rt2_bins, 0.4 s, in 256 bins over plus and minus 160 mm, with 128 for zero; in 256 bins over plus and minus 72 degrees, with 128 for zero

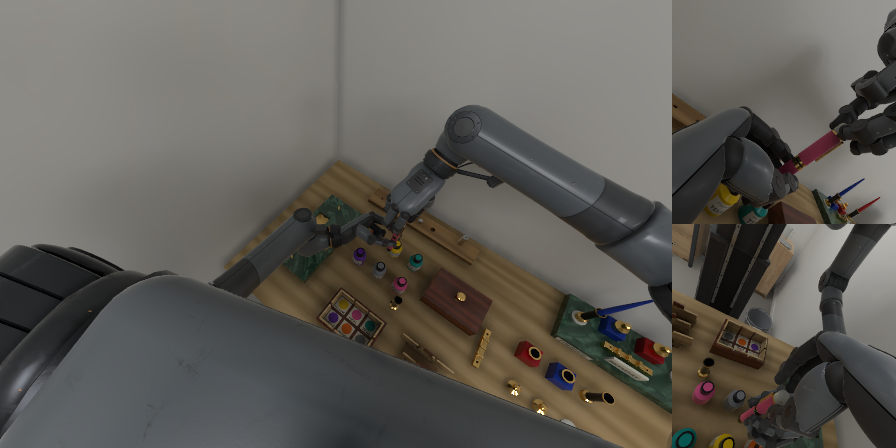R 437 -20 232, 1 0 -100, -80 60 -1, 24, tips 17 26 123, 25 67 125, 6 67 125, -13 40 67. L 440 -12 143, -17 -99 -1, -99 17 -1, 8, tips 17 -34 123, 25 -59 125, 6 -59 124, -14 -42 56. Base. Head 20 60. Camera 113 23 729, 47 17 -87, 34 -94 0

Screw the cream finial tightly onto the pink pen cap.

0 128 128 129 128 128 128 227 128 134 128 128 121 128 128 120 127 128 128 128 128 128 128 128 128 128 255 128 128 128 128 128 128 128 128 128 128 128 128 128 128 128 128 128
